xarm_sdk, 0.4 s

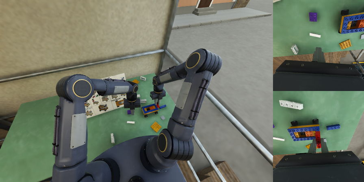R 379 -330 112, -25 1 -97, -4 -100 0, 15. L 349 -108 141, -31 9 -95, -27 -96 0, 0. Base. Camera 45 -28 804, 58 -21 -79, -34 -94 0
right.set_servo_cartesian([379.5, -329.6, 112.4, -179.8, 14.3, -2.1])
right.set_gripper_position(112)
left.set_servo_cartesian([349.2, -107.7, 140.7, 179.9, 18.7, -15.9])
left.set_gripper_position(0)
base.move(0.0, 0.0, 0.0)

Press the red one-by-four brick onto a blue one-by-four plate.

right.set_servo_cartesian([381.5, -330.2, 89.7, -179.7, 14.2, -2.1])
right.set_gripper_position(0)
left.set_servo_cartesian([365.1, -154.8, 132.7, 179.6, 30.3, 16.7])
base.move(-0.2, -0.2, 0.0)
